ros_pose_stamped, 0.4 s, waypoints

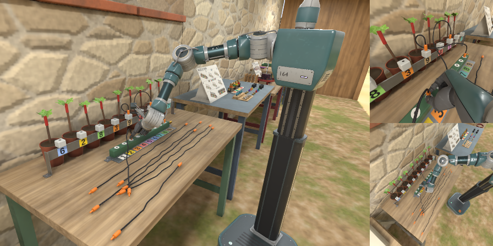R 466 -569 68, 39 -47 -79, -77 -64 0, 0, tips 15 37 124, 16 58 126, 7 45 63, -10 43 56, -22 41 51. Base. Camera 1036 318 558, -68 -63 -37, -70 72 6
pose: {position: {x: 0.4662, y: -0.5687, z: 0.0681}, orientation: {x: 0.856, y: -0.401, z: 0.295, w: 0.138}}
gripper: {position: 0.0000}
thumb: {thumb_x: 0.0150, thumb_y: 0.0373, thumb_z: 0.1242}
index: {index_x: 0.0157, index_y: 0.0582, index_z: 0.1261}
middle: {middle_x: 0.0067, middle_y: 0.0450, middle_z: 0.0629}
ring: {ring_x: -0.0102, ring_y: 0.0427, ring_z: 0.0558}
little: {little_x: -0.0218, little_y: 0.0414, little_z: 0.0508}
base: {forward: 0.0000, left: 0.0000, turn_left: 0.000}

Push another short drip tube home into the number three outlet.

pose: {position: {x: 0.4658, y: -0.5677, z: 0.0624}, orientation: {x: 0.857, y: -0.401, z: 0.293, w: 0.136}}
thumb: {thumb_x: 0.0189, thumb_y: 0.0661, thumb_z: 0.1113}
index: {index_x: 0.0214, index_y: 0.0299, index_z: 0.1127}
middle: {middle_x: 0.0067, middle_y: 0.0450, middle_z: 0.0628}
ring: {ring_x: -0.0107, ring_y: 0.0423, ring_z: 0.0560}
little: {little_x: -0.0213, little_y: 0.0412, little_z: 0.0511}
